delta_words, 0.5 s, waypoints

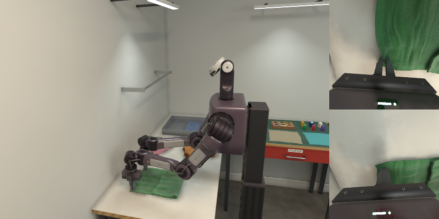R -163 896 1460, 0 100 0, 97 0 -26, 0. L -225 896 1241, 0 100 0, 97 0 -26, 8. Base. Camera 1713, -1 31 95, 100 4 0

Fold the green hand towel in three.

R left 6 up 12 away 2 tipnear 1 tipright 4 open 40 L left 5 up 12 away 1 tipnear 1 tipright 3 open 32 B499500500
